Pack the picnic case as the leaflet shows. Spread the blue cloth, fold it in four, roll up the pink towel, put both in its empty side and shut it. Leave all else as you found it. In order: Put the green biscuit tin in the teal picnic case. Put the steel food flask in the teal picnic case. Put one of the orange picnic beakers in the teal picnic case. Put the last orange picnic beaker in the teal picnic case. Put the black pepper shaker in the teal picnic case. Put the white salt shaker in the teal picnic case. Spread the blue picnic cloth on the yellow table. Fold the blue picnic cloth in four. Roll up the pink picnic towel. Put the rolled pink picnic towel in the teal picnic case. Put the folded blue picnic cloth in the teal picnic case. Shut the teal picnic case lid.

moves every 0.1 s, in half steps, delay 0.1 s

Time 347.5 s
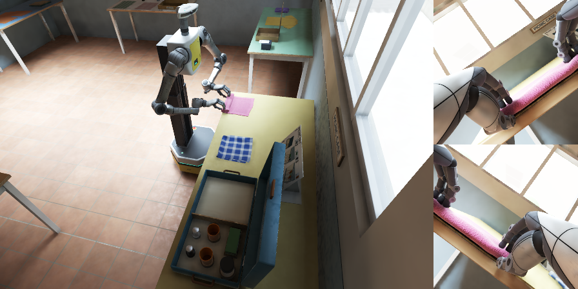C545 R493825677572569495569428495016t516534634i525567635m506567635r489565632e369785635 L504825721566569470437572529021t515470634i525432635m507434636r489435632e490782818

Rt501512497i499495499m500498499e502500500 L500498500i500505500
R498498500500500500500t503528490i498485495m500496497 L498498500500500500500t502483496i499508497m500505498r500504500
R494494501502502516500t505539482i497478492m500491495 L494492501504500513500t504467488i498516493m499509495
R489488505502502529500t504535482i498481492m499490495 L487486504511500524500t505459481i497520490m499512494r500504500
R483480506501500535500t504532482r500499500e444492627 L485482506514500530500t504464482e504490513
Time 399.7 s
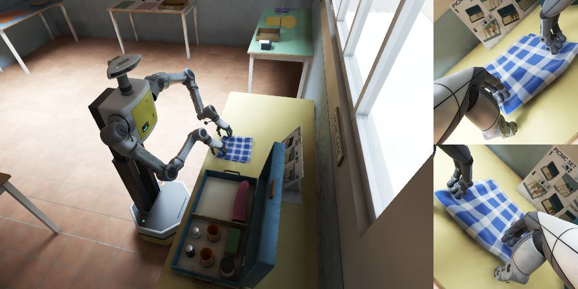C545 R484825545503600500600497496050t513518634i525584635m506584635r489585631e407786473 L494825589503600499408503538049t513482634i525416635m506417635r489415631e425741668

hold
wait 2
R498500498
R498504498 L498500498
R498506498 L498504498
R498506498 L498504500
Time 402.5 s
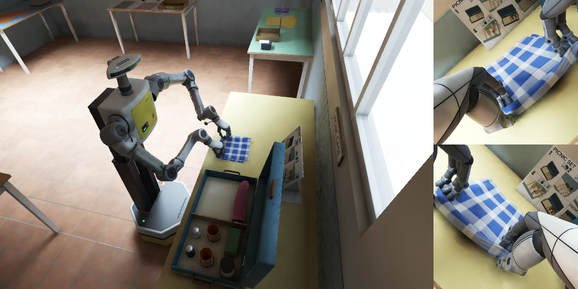C545 R484826545504600500600496496013t516535634i525564636m507567635r489559632e407786473 L494826588503600499408504538017t516468634i525434636m506434635r489439632e425742667

Rt501506500i499492499r500494500 Lt501495500i500501499m500505500r500506500
Rt501507500i499497499 Lt501494500m500505500r500505500
Rt501508499 Lt501494500m500505500
L496504499m500501500
R496504497t502519493i498485495m500495498r500505499 Lt502480493i498510497m500506497r500496499
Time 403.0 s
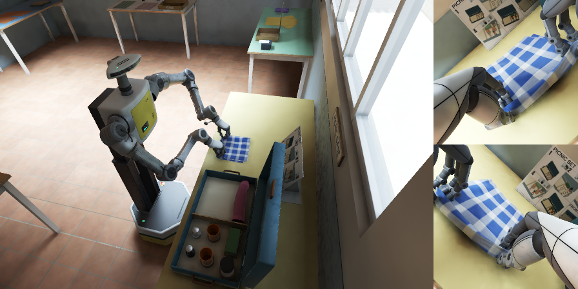C545 R484826545504600500600496496008t517540636i525561637m507567635r489551632e407786473 L494826588503600499408504538012t516465635i525435635m506440636r488448632e425742667

Rt504533484i496477491m499490496 Lt505464484i497519493m500511495r500497500
R498504498t506541476i494472486m499488495r500504500 Lt506457476i496523489m499514493
Rt505539477 Lt505461478i497520491r500499500
Rt505539477i493472486 Lt505462479
Rt505539477r500499500 Lt505462479i494517492
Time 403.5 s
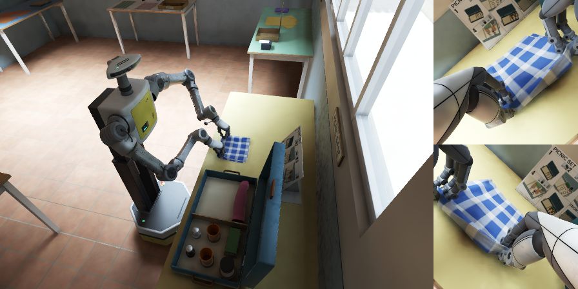C545 R484826545503600500600497496000t518546634i526560636m506563634r489556631e407786473 L494826588503600499408503538000t517457633i527443633m505442635r489446631e425742667

Rt505539477m500490496 Lt505462479i495519491m500513494r500500501
Rt505539477 Lt505462479
R496498497t505539477 L498496502t505462479i497521490r500500501
R496486497t505539477 L498484502t505463479m501513494
R498466498t505539477 L498464500t505464479
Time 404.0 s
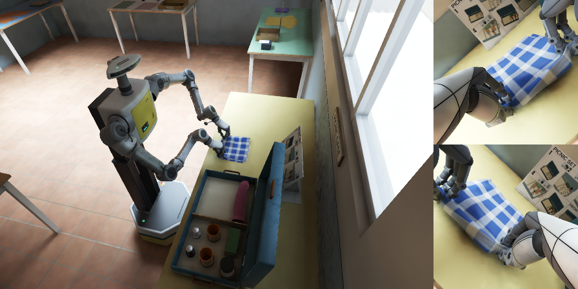C545 R484825545503600500600497496000t518546634i526560637m507563634r489555631e407786473 L494826588503600499408503539000t518454633i526441634m504443635r489447631e425742667

R498440498t505539477 L498440500t505464479
R496432499t505539477e524482499 L498432500t505464479
R496444499t505539477e536476489 L498444500t505464479
R498466498t505539477e534476487 L498466500t505464479
Rt505539477e519486493 L498484500t505464479
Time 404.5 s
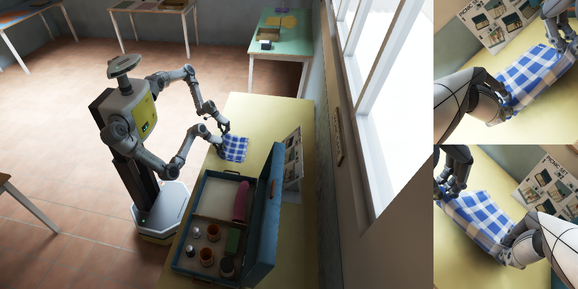C545 R484813545503600500600497496000t518546634i526560637m507563634r489555631e412783472 L494813588503600499408503538000t518454633i527441634m504443635r489446632e427733670

R498494498t505539477 Lt505464479
Rt505539477 Lt505464479
Rt505539477 Lt505464479
R498494498t505539477 L500494498t505464479
R505480497t505539477 L506480497t505464479
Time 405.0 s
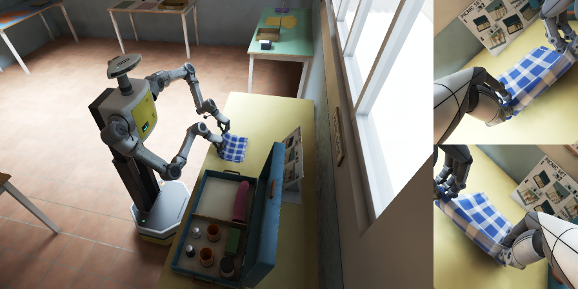C545 R484811545503600500600497496000t518546634i526560637m507563634r489555631e414782471 L494811588503600499408503538000t518454633i527441634m504443635r489446632e427731670

R513458496500502500500t505539477 L515458496t505464479
R525428491500502498500t505539477 L525428493500500498500t505464479
R532406488500502498500t505539477e546464506 L534404489499502496500t505464479
R536396485501502496500t505539477e552456505 L538394487t505464479
R537394481t505539477e564440491 L539392481498502498500t505464479
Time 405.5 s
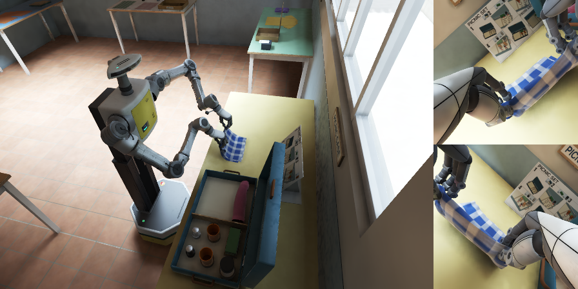C545 R489798544504600500600496495000t518546634i526560637m507563634r489555631e419777472 L499798587504600498408504539000t518454633i527441634m504443635r489446632e431723671

R538396471499502496500t505539477e578418464 L540394471499500496500t505464479
R538400457499502496500t505539477e582400437 L540400457499500494500t505464479r500501500
R539410439499502494500t505539477e570396417 L539410441499502494500t505464479
R537420424499500494500t505539477e554396405 L535420424499502496500t505464479
R533430412501500494500t505539477e529414405 L532430414497500494500t505464479
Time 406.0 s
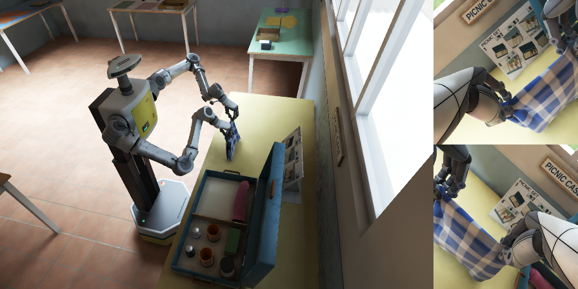C545 R500773535508600499599492493000t518546634i526560637m507563634r489555631e437757461 L511773578508600497408508540000t518454633i527441634m504443635r489447632e440712667

R530438403501500494500t505539477e508442414 L531438407497500494500t505464479
R528444401501500494500t505539477e493466422 L528444403497500494500t505464479
R526450399499500494500t505539477e486474427 L526448399499500494500t505464479
R523454396499500494500t505539477e480476427 L523454396499500494500t505464479
R519462390t505539477e472478423 L519462394499500494500t505464479e569514409
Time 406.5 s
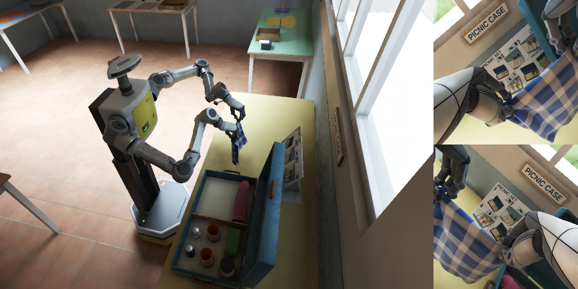C545 R509757511513599499599487494000t518546634i526559637m507563634r489555631e439742439 L519757554512599495409513539000t518454633i527441634m504443635r489447632e458717651

R514470387501500496500t505539477e464484422 L514470389497500495500t505464479e564512402
R510478384t505539477e457496429 L510476386499500496500t505464479
R504488383t505539477e453506435 L506486384t505464479
R502492383t505539477 L502494385t505464479
R498498385t505539477 L498498385498500498500t505464479
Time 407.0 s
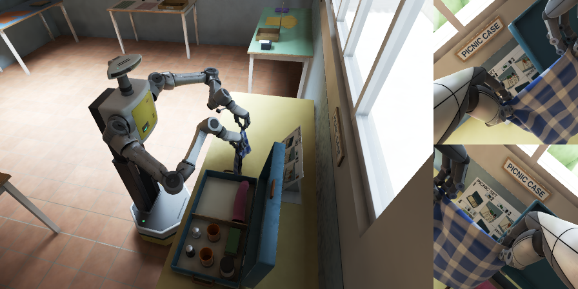C545 R514751483516599499599484494000t518546634i526560637m507563634r489555631e430739419 L524750526515599494409516539000t518454633i527441634m504443635r489447632e475719625

R496500382t505539477 L496502384t505464479
R494502384t505539477 L494504384t505464479e524506388
R494504384t505539477 L494504386t505464479
R494504384t505539477 L496504386t505464479
R496502386t505539477e446482452 L495506388t505464479
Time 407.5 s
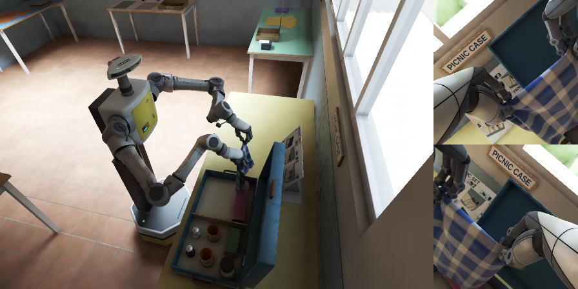C545 R514751452516599499599484494000t518546634i526559637m507563634r489555631e415738403 L524751495515599494409516539000t518454633i527441634m504443635r489447632e482721597

R497502389t505539477e451480459 L497504391t505464479
R496502398t505539477e456482466 L498504401t505464479
R497500423t505539477 L498502425t505464479
R496500453t505539477 L498502455t505464479
R498498484498500498500t505539477 L500500484t505464479
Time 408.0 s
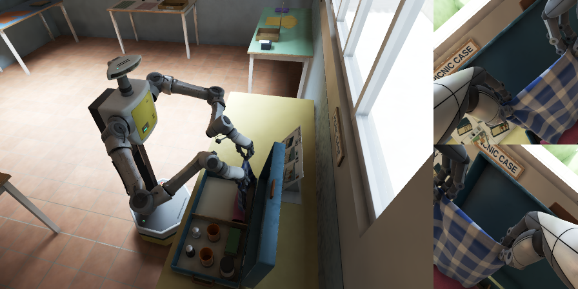C545 R513753425516599499599484494000t518546634i526560637m507563634r489555631e403734392 L524752468515599495409516539000t518454633i527441634m504443635r489447632e482721570

Rt505539477 Lt505464479
Rt505539477 Lt505464479
Rt505539477 Lt505464479
Rt505539477 Lt505464479
Rt505539477 Lt505464479
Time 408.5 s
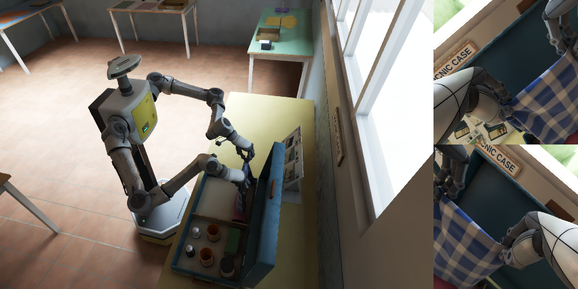C545 R513753423517599499598483494000t518546634i526560637m507563634r489555631e401734392 L524752466516599494410517539000t518454633i527441634m504443635r489447632e481721568

Rt505539477 L497498504t505464479
Rt505539477 Lt505464479
Rt505539477 Lt505464479
Rt505539477 Lt505464479
Rt505539477 Lt505464479
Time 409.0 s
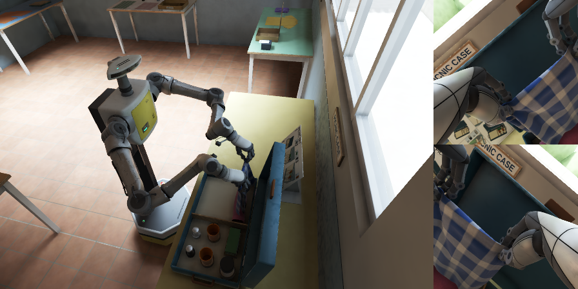C545 R513753422517599499598483494000t518546634i526560637m507563634r489555631e401734392 L524753466516599494410517539000t518454633i527441634m504443635r489447632e481721568

Rt505539477 Lt505464479
Rt505539477 Lt505464479
Rt505539477 Lt505464479
Rt505539477 Lt505464479
Rt505539477 Lt505464479
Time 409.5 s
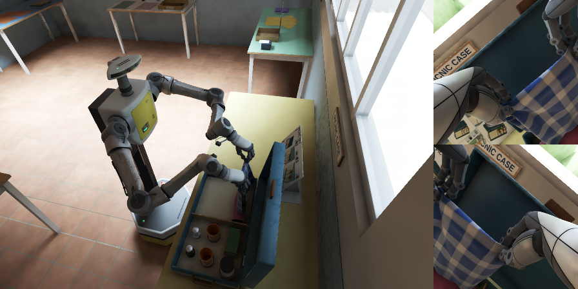C545 R513753423517599499598483494000t518546634i526560637m507563634r489555631e401734392 L524753466516599494410517539000t518454633i527441634m504443635r489447632e481721568

Rt505539477 Lt505464479
Rt505539477 Lt505464479
Rt505539477 Lt505464479
Rt505539477 Lt505464479
Rt505539477 Lt505464479
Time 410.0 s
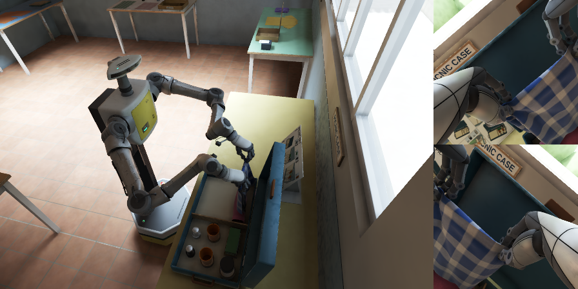C545 R513753423517599499598483494000t518546634i526560637m507563634r489555631e401734392 L524753466516599494410517539000t518454633i527441634m504443635r489447632e481721568

Rt505539477 Lt505464479
Rt505539477 Lt505464479
Rt505539477 Lt505464479
Rt505539477 Lt505464479
Rt505539477 Lt505464479
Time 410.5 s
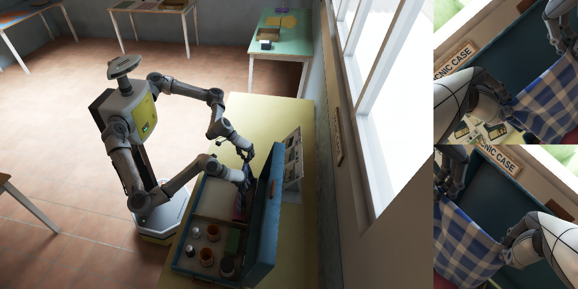C545 R513753423517599499598483494000t518546634i526560637m507563634r489555631e401734392 L524753466516599494410517539000t518454633i527441634m504443635r489447632e481721568

Rt505539477 Lt505464479
Rt505539477 Lt505464479
Rt505539477 Lt505464479
Rt505539477 Lt505464479
Rt505539477 Lt505464479
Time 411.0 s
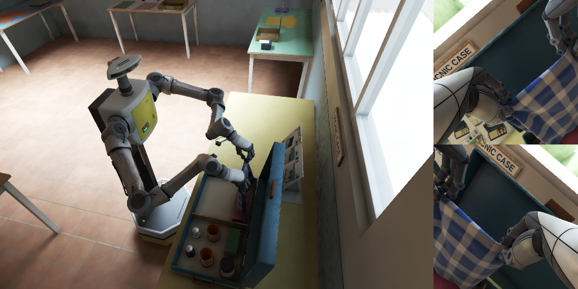C545 R513753423517599499598483494000t518546634i526560637m507563634r489555631e401734392 L524753466516599494410517539000t518454633i527441634m504443635r489447632e481721568

R506506501t505539477 L506506501t505464479
R515518496t505539477 L516518498t505464479
R515530496t505539477 L514532498t505464479
R506540501t505539477 L506540501t505464479
R479542507500500500500t505539477 L479542509t505464479e495524507
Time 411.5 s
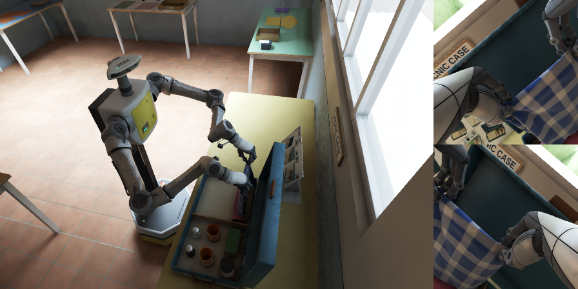C545 R516758422516599499598484494000t518546634i526560637m507563634r489555631e402735393 L526758465515599494409517539000t518454633i527441634m504443635r489447632e481723567

R447538515t505539477 L449538517t505464479
R429538518500500500500t505539477 L430540521500500500500t505464479
R427548520499500504500t505539477 L427550520501500504500t505464479
R431564519501500506500t505539477 L433564519503500506500t505464479
R435576519501500508500t505539477 L437576519503500508500t505464479e486544510
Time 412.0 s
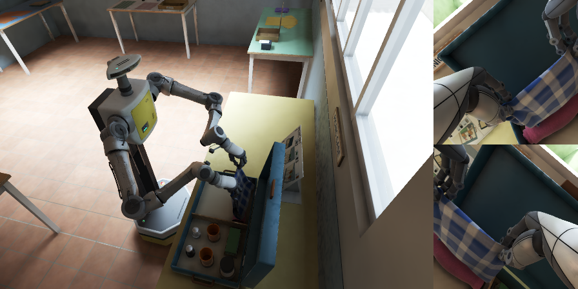C545 R502770425515599499599485494000t518546634i526560637m507563634r489555631e392742391 L513770468514599494409516539000t518454633i527441634m504443635r489447632e479732571

R437580519501500510500t505539477 L437582519505500509500t505464479
R437580519501500510500t505539477 L437578519505500509500t505464479
R435580519501500510500t505539477 L435578517505500509500t505464479
R433580519501500510500t505539477e455528504 L435580519505500509500t505464479
R435578517501500510500t505539477 L435580517503500508500t505464479e477546507
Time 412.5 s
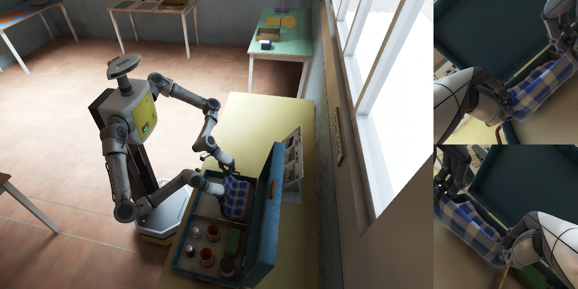C545 R486791429507600499599493493000t518546634i526560637m507563634r489555631e379752391 L496791472507600498408508539000t518454633i527441634m504443635r489447632e474744573

R437580517501500510500t505539477 L437580517503502508500t505464479e477544507
R439578518501500510500t505539477 L439576518503500508500t505464479e475544507
R443572516501500510500t505539477 L443572518505500509500t505464479e473542504
R447562515501500510500t505539477 L447564515505500509500t505464479e475534503
R454554512501500510500t505539477 L454554514505500511500t505464479
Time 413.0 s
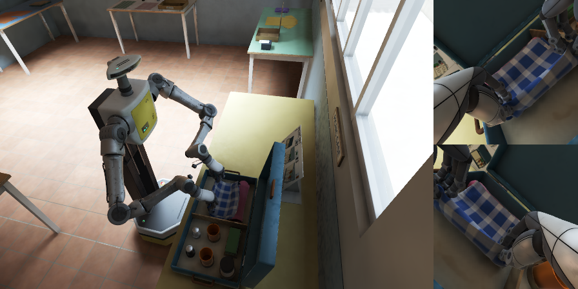C545 R470811433499600500600501493000t518546634i526560637m507563634r489555631e367759393 L480811476500600501408499540000t518454633i527441634m504443635r489447632e468756575

R462546511501500508500t505539477 L462544513503500508500t505464479
R470536510501500508500t505539477 L470536510503500506500t505464479
R481522507t504532483i494477490m499493497r500502500 L481524507t503471485i495516493m501509495r500497500
Rt500510494i497494496m499501499r500510501 L491508505502500502500t500492495i497502498m502497498r500488501
Rt498487500i499510499m500509501r500514500 Lt497513501i498489501m502487500r500484501
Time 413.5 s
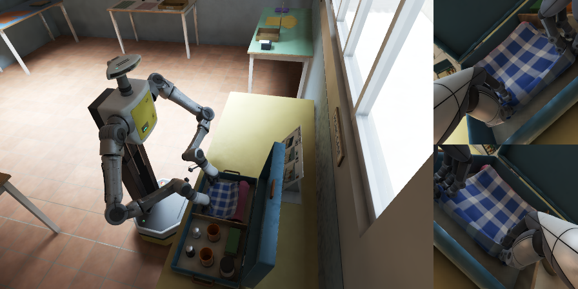C545 R462821435493600501599507493000t518546634i527560637m506563634r489557631e362762395 L472821478494600503408493539000t518454633i527441634m505442635r489445632e463763576

R498498502t497481501i499514499m500510502r500510499 Lt497519502i498486501m501485500r500482500
Rt496479501i499514499m500509501r500510500 Lt496521503i499487501m500487501r500491499
Rt498490501i499507500m500503500 Lt498510501i500494500m500495500r500495499
Rt500498500i500501500r500504500 Lt500502500i500499500
Lm500501500
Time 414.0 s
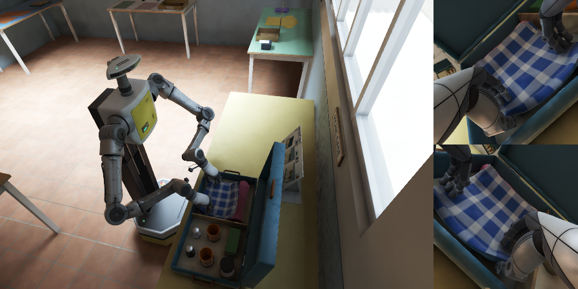C545 R462821435492600501599508493032t515526634i524575635m506574635r489574631e362762395 L472820478494600504408493539032t515473634i525426635m506426635r489426631e463763576

hold
Rt500501500
R495488503 L496488501
R492474503t500499500i500501500m500501500r500502500 L492474503t500501500i500499500m500499500r500499500
R489458505t500497500i500503500m500503500r500503500 L487458504t500503500i500497500m500497500r500497500
R485446506500500498500 L485448506498500498500e516482500
R483430506499500496500 L483430506497500495500e518476499
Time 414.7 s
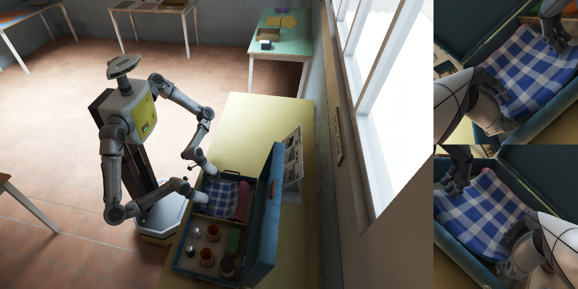C545 R461818435493600501599507493031t515527634i525574635m506574635r489575631e361760394 L472817478494600504408493539031t515473634i525426635m506426635r488425631e464762576

R481414505499500492500 L483414508497500494500e519474497
R485420506499500492500 L485420506497500492500e515476494
R487442506499500494500 L487442506
R493468505 L494468503499500496500
R496486501 L498486502
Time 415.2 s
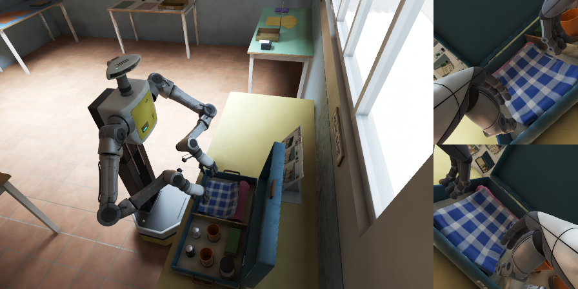C545 R457798436499600500600501493036t514524634i525577635m506577635r489577631e358753389 L468798479499600501408499540036t514476634i525423635m506423635r488423631e468756575

R500496502
hold
hold
L497498504
R497498504
R499498506
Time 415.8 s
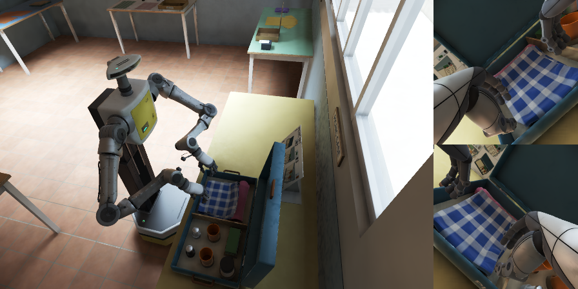C545 R457797436499600500600501493036t514524634i525577635m506577635r489577631e358753389 L468797479500600500408500540036t514476634i525423635m506423635r488423631e468756575

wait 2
R497498504
hold
R500498502t500502500i500499500m500499500r500499500 L499498504t500501500i500499500m500498500r500498500
R513488496500500498500t500503500r500498500 L508496517t500502500i500498500
R528474490t501511498i499495499m500498499 L517492537
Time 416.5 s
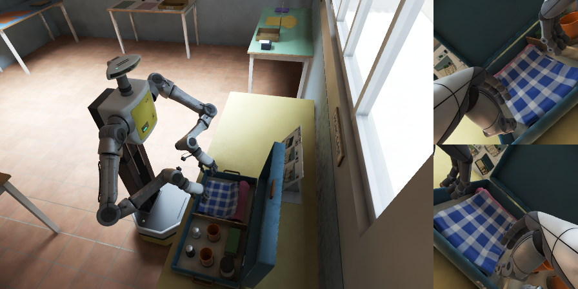C545 R457797437499600500600501493035t514525634i525576635m506577635r489577631e359753389 L468797479500600500408500540037t514476634i525423635m506423635r488422631e468756575

R549454483500502498500t500501500i500501500m500501500 L531486565498500498500e515486569
R566436475498504498500t500506499i500497500m500498500 L544482589499500496500e517478593
R577422470499504496500t499495501i500501501m500499501 L550480604497498495500e513474609
R577418470499504496500 L550478606497498495500
R575416470499504496500i500501500 L550478604
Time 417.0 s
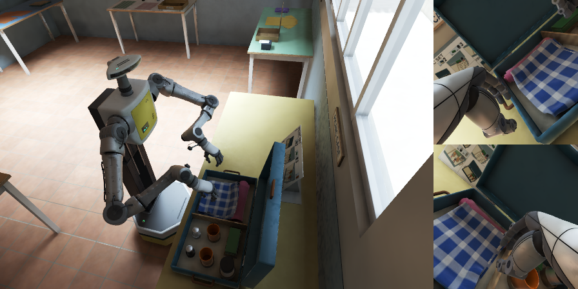C545 R473783430501600500600499491028t515529634i525574635m506575635r489575631e370747387 L478793499503600498408503539040t514477634i525421635m506421635r488421631e471752594

R573416470499504496500 L550478604499500496500
R575414470499504496500 L550478606499498496500e486456613
R575414470499506496500 L548478606499498496500e480450612
R575414470499506494500 L548476608499496496500e473450607
R573416470 L544474607497496494500e465450606
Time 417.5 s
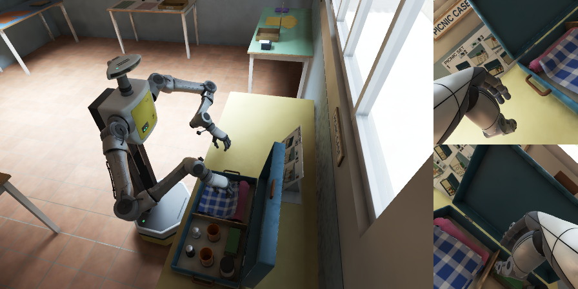C545 R493762422504600499599496487032t515527634i525574635m506575635r489575631e387737387 L491788526506600497408507538040t514477634i525421635m506421635r488421631e467743624

R571414470499504496500 L542472607497496494500e460444601
R569412469499504496500 L541472609497496494500e452440596
R569412467497506494500 L541474609497498495500e447434592
R569412469 L542474607494498497500
R569412469499504496500 L530468605494498497500
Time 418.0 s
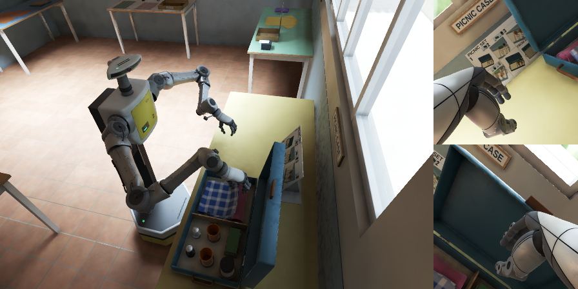C545 R512740414507600498598493483032t515527634i525575635m506575635r489575631e404725390 L502781553511599494407513535040t514477634i525421635m506421635r488421631e455728651

R569412469499506494500 L510456602497496495500
R571414468499506494500 L474444585501494494500
R567420467497506494500 L449440564505494495500
R552442473 L453456536505496497500
R537468481499504496500 L474476515
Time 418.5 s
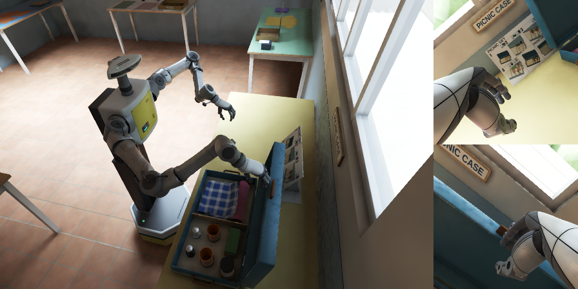C545 R529720407510600498597490479032t515527634i525575635m506575635r489575631e420711399 L501770574515599493407516532040t514477634i525421635m506421635r488421631e438708668

R531482484 L486490502502502500500e500476500
R530486486499502496500 L489492492e518444490
R528484488499502496500 L488492498500502498500e521410483
R528484488498504498500 L486488510500500500500e508414485
R531484484498504498500 Le501446492
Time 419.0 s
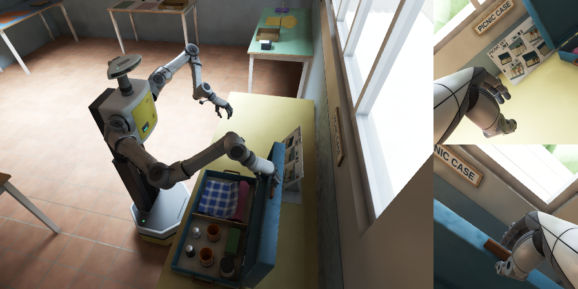C545 R540714402512599497597488477032t515527634i525575635m506575635r489575631e428705405 L496766576517598495407518533040t514477634i525421635m506421635r488421631e438695668

R530490488
R517494494 L498500502
R504500499
hold
R494498497
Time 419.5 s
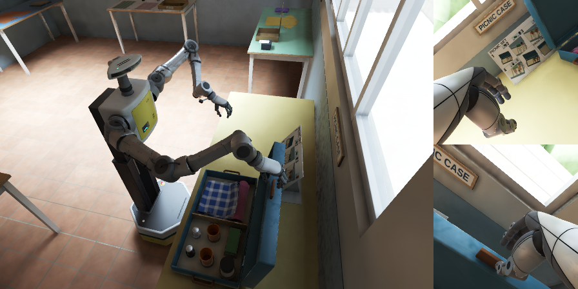C545 R545712401512599497596487476032t515527634i525575635m506575635r489575631e433701411 L496766577516599495407517532040t514477634i525421635m506421635r488421631e437688668

hold
hold
R496498497 L496500501
hold
hold
hold
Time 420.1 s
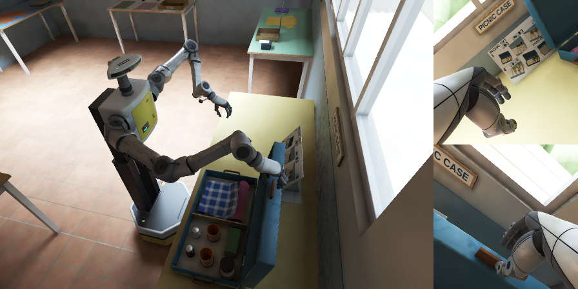C545 R545712400513599497596487476032t515527634i525575635m506575635r489575631e433701411 L495766577516599495407517532040t514477634i525421635m506421635r488421631e437688668

R496510497
R499522496500502498500t500502500i500499500m500498500r500499500
R501536496t501505500i500496500m500495500r500495500
R501542496i500496500m500495500
R501538496t501504500i500496500m500496500r500495500
R498528498i500499500m500499500
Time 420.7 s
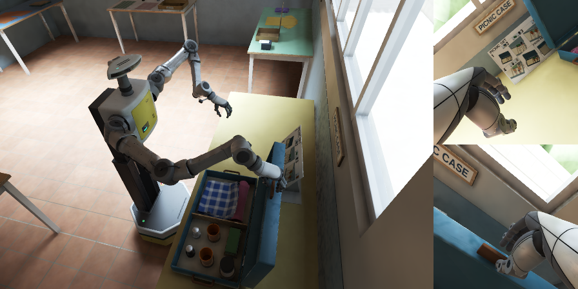C545 R546719399513599496596486475024t515531634i525571635m506570636r489571631e432705410 L495766577516599495407516532040t514477634i525421635m506421635r488421631e437688668

R496514499t500506498i500497499m500498499e502504502
Rt500501500i500498500m500499500e500498502
Rt500501500i500499500m500499500
Rt499497501i500501501r500499500
Rt500501500i500498500m500496500r500496500
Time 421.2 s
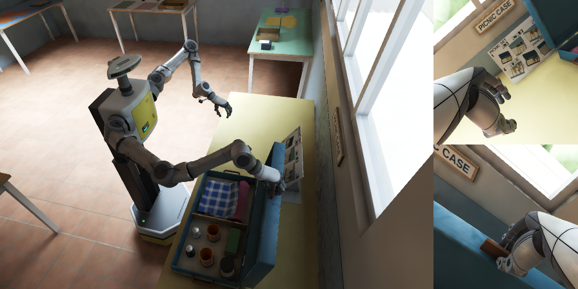C545 R546723399513599496596486475017t516534634i525568635m506568635r489568631e431707409 L495766577516599495407516532040t514477634i525421635m506421635r488421631e437688668

R498498500t500503500i500496500m500495500r500496500
Rt501504500i500495500m500495500r500495500
Ri500495500m500495500r500495500
Rt500503501i500495500m500495500r500499500
Rt501503501i500495500m500500499r500501500
